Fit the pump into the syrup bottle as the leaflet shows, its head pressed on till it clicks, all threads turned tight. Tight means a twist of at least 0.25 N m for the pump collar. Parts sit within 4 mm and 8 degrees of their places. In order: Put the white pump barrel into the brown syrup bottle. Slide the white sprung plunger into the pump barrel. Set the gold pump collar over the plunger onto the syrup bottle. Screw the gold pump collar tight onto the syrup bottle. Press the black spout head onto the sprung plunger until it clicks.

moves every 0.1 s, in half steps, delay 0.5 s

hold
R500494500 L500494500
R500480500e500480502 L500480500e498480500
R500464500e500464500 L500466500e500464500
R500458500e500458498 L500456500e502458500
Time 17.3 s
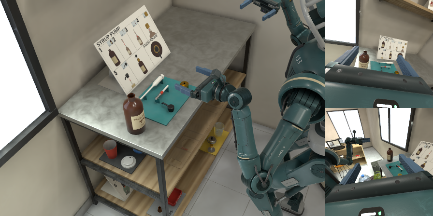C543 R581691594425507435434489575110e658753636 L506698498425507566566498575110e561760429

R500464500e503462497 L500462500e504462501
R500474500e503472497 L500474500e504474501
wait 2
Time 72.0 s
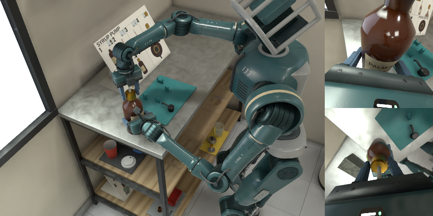C543 R448738522500600499577500564051e504687573 L448768525454535582587500549085e532766436

R500500500500388500500
R500500500498388500500
R500500500498388500500
R500502500500386500500
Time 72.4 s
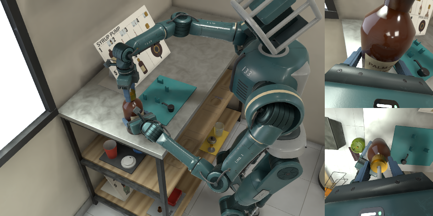C543 R448738522500600500504500600051e503689573 L448768525454535582587500549085e532766436

R500500500500386500500
R500500500500386500500
R500500500500388502500
R500500500500388500500
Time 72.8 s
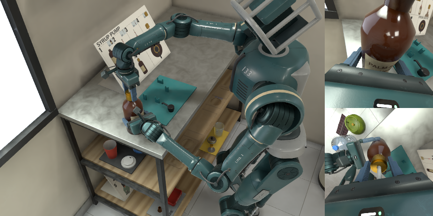C543 R448738522500600499429500570051e503690574 L448768525454535582587500549085e532766436

R500500500500388500500
R500500500500386500500
R500500500500386500500
R500500500500388500500
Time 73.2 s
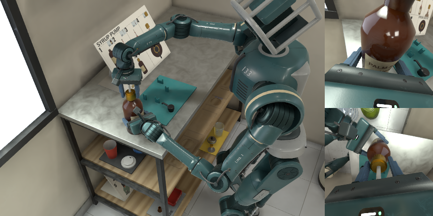C543 R448738522499600500400499494051e503691574 L448768525454535582587500549085e532766436

R500500500500388500500
R500500500500402500460
R500500500500480500460
R500500500500564500460e499492498
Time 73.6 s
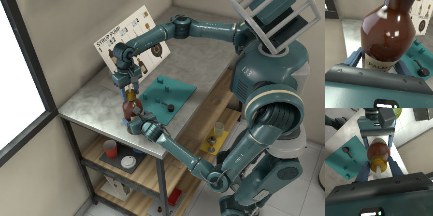C543 R448738522499600499438499422051e503691574 L448768525454535582587500549085e532766436

R500500500500604500490
R500500500500614500490
R500500500500614500490
R500500500500614500500
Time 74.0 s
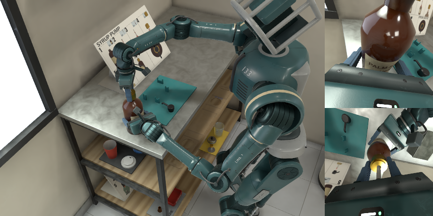C543 R448738522499600499488499401042e503692574 L448768525454535582587500549085e532766436

R500500500500614500500
R500500500500612500500
R500500500500614498500
R498500500500614500500
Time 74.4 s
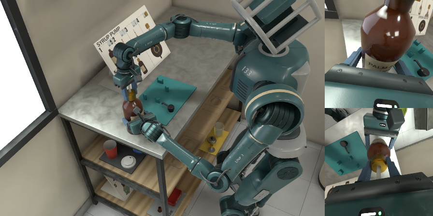C543 R448738522499600499421499439041e503691574 L448768525454535582587500549085e532766436

R500500500500612500500
R500500500500612500500
R498500500500612500500e501490496
R498500500500614500500
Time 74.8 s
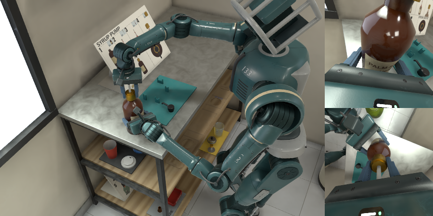C543 R449738522499600500402499519041e503690574 L448768525454535582587500549085e532766436

R498500500500614500500
R498500500500614500500
R498500500500614500500
R498500500500610500500
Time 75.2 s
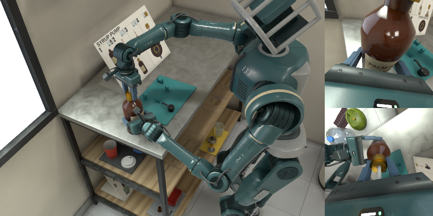C543 R449738522500600500447500585041e503689574 L448768525454535582587500549085e531766436

R498500500500596500500
R500500500500580502500
R500500502500562502500
R498500501500550500500
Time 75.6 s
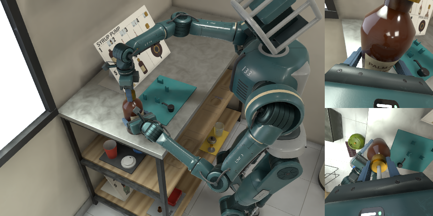C543 R449739522500600500528500596041e504688573 L448768525454535582587500549085e531766436

R498500501500548500500
R498500501500546500500
R498500501500546500500
R500500502500546500500
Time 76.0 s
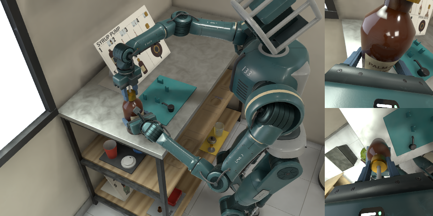C543 R449739522500600500577500563041e504687573 L448768525454535582587500549085e532766436

R500500502500546502500
R500500502500544500500
R498500501500536500500
R500500500500488500500 L500500500500500500500
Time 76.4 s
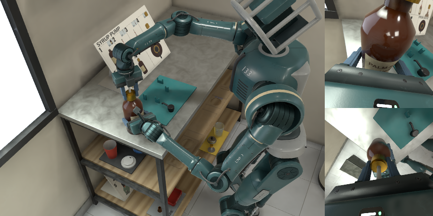C543 R449739522500600499594500533041e504687573 L448768525454535582587500549085e531766436

L500500500500498500500
hold
hold
hold
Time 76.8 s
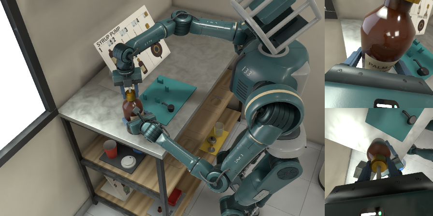C543 R449739522500600499600500506042e504686573 L448768526455535583588500548085e531766436

R502500499500512500500
R502500499500526500500
R500500498500526500500
hold
hold
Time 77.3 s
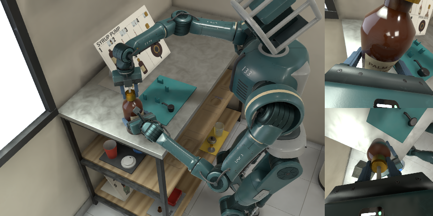C543 R448739522500600499599500515041e504687573 L448768525454535582587500549085e531766436

R498500500500506500515
hold
hold
hold
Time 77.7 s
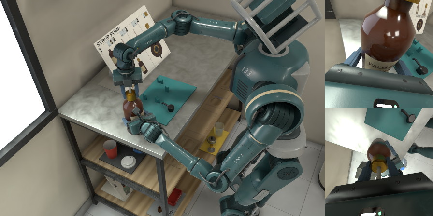C543 R449739522500600499600500505041e504686574 L448768526457535583589500546085e531765436

R500496500
R500480500
R500456502
R501428506
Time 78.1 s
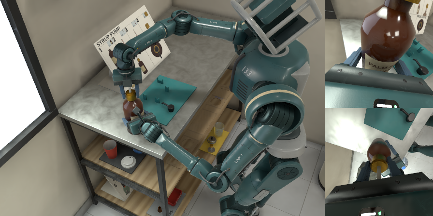C543 R449739522500600499600500503055e504686573 L448768526455535582588500548085e531766436

R503410515
R508422543500496500500
R516452578500490500500
R528490597500488500500
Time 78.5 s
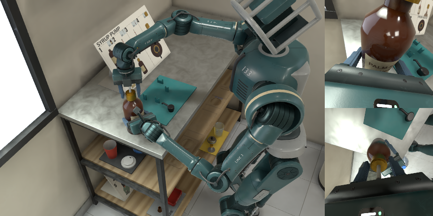C543 R449736522500600499600500502056e504684573 L448768526455535582588500548085e531766436

R540522598500486498500
R555554579500484498500
R565580553500482498500
R571596528500484498500
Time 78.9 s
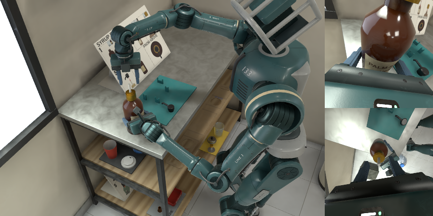C543 R450720529500600500600501504056e507677580 L448768526455535582588500548085e531766436

R569600511500486498500
R570602499500486498500
R570604492500486500500
R568602490500486500500e513538524
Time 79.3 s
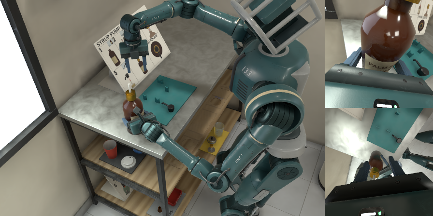C543 R460726547499600500599501515056e515682601 L448768526455534582588500548085e531766436

R568600490498486500500e510536517
R553578492499490498500
R536554494500494498500
R517526496
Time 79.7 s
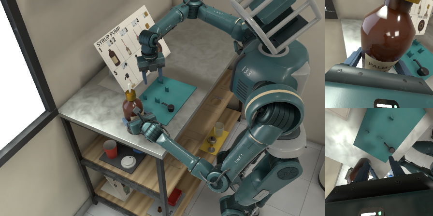C543 R475748549500600500597500526056e519691611 L448768526455535582588500548085e531766436

R506508499500498500500
hold
hold
hold
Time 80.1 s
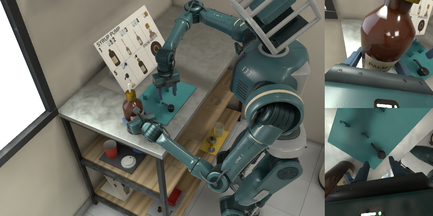C543 R487767548500600500594500534056e521698613 L448768525455534582588500548085e531766436

R500518498500498500494
R499536496
R499552496500496500500
R499556498
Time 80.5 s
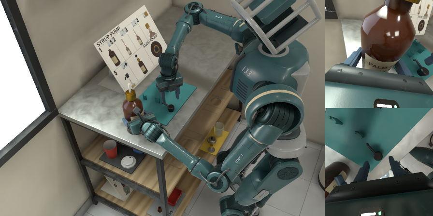C543 R489769547500600500594500535056e521698613 L448768525455534582588500548085e531766436

R500546498
R500528500
R500514500
R500506500
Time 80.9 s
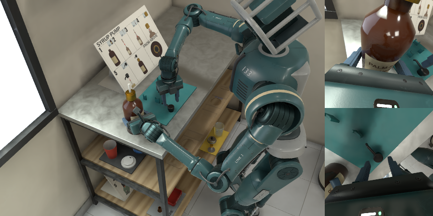C543 R488776547500600500593500537050e520702612 L448768525455534582588500548085e531766436

hold
R500500500
hold
hold
